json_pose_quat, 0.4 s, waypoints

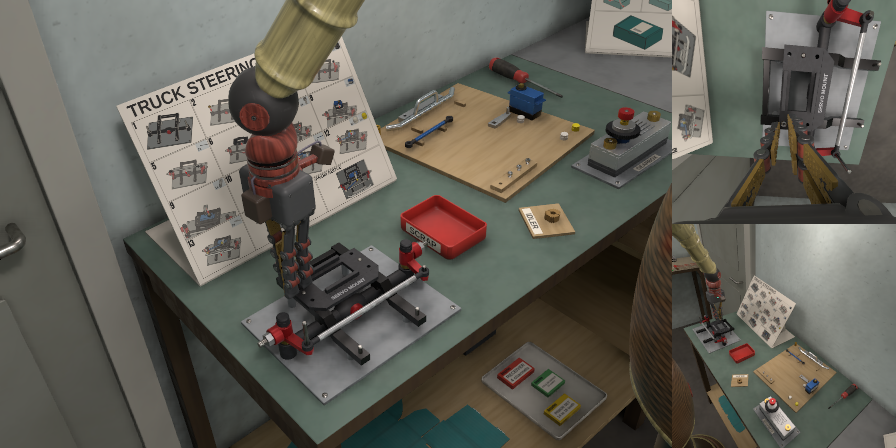R 481 453 960, 0 -1 -100, -98 -21 0, 13. Base. Camera -200 773 1621, 68 -40 -61, -55 -83 -7
{"arm": {"position": [0.481, 0.453, 0.960], "rotation": [0.003, 0.777, -0.629, 0.001], "gripper": 0.013}, "base": [0.000, 0.000, 0.000]}

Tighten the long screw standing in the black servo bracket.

{"arm": {"position": [0.480, 0.452, 0.960], "rotation": [0.004, 0.807, -0.590, 0.001], "gripper": 0.008}}
